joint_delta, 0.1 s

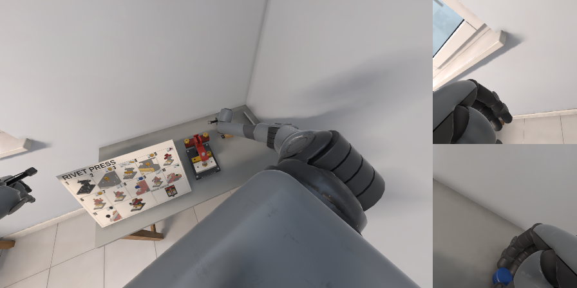R joints 23 46 -45 57 20 -35 68, 612 -473 796, 0 0 -100, 86 -51 0, 18, tips 17 34 121, 25 68 123, 6 67 123, -13 40 64. L joints 61 73 -87 93 42 -54 75, 647 400 999, -7 18 -98, -94 -34 1, 35, tips 16 -21 124, 26 -72 125, 6 -73 125, -13 -40 67. Torso joints 790. Base. Head -39 55. Camera 106 -45 1534, 45 -36 -82, -62 -78 0

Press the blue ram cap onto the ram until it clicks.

R500500500500500500500484t504527488i499483495m500485495r500500497 L500500500500500500500499t500500500i500500500m500500500r500500500 B500500500
